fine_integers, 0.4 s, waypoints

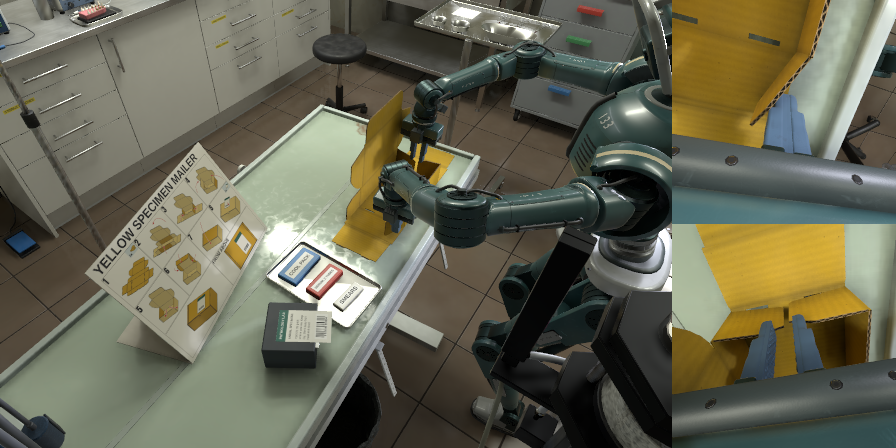R 542 -45 74, 2 0 -100, -100 1 -2, 18. L 471 225 40, 0 -17 -99, -100 -1 1, 0. Base. Camera 158 1011 909, 38 -59 -72, -84 -54 0
54155,-4469,7422,-22033,22243,-193,1843,47108,22481,4016,21434,-21143,1774,0,0,0,0

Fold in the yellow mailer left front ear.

54036,-4518,6139,-22113,22205,-40,1955,50762,16976,3958,21343,-21020,1806,113,-43,9,0
